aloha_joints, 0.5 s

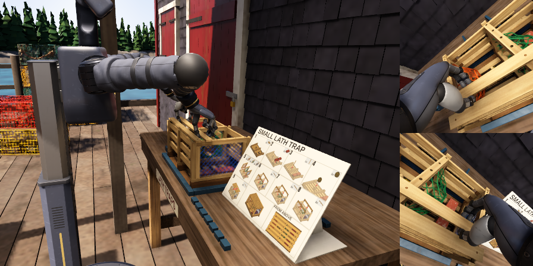R joints 99 49 -111 132 49 -75 93, 457 -154 215, -3 0 -100, 100 -1 -3, 26, tips 15 27 124, 24 68 126, 6 68 125, -10 43 56, -22 41 51. L joints 97 44 -108 130 50 -76 94, 460 123 215, -4 -1 -100, -100 1 4, 26, tips 15 -27 124, 24 -68 125, 6 -68 125, -10 -43 56, -22 -41 51. Torso joints 821. Base. Camera 41 -1227 545, 34 90 -27, 94 -35 2
[1.700, 0.764, -1.889, 2.270, 0.865, -1.326, 1.645, 0.27, 0.015, -0.027, 0.124, 0.024, -0.068, 0.125, 0.006, -0.068, 0.125, -0.010, -0.043, 0.056, -0.022, -0.041, 0.051, 1.731, 0.857, -1.932, 2.306, 0.847, -1.303, 1.619, 0.27, 0.015, 0.027, 0.124, 0.024, 0.068, 0.126, 0.006, 0.068, 0.125, -0.010, 0.043, 0.056, -0.022, 0.041, 0.051, 0.821, 0.000, 0.000, 0.000]

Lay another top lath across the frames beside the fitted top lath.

[1.747, 0.768, -1.882, 2.290, 0.899, -1.338, 1.646, 0.26, 0.015, -0.024, 0.125, 0.024, -0.065, 0.126, 0.006, -0.063, 0.125, -0.010, -0.040, 0.066, -0.021, -0.039, 0.060, 1.779, 0.863, -1.928, 2.324, 0.883, -1.313, 1.617, 0.26, 0.015, 0.024, 0.125, 0.024, 0.062, 0.126, 0.006, 0.063, 0.125, -0.010, 0.040, 0.066, -0.021, 0.039, 0.060, 0.821, 0.000, 0.000, 0.000]
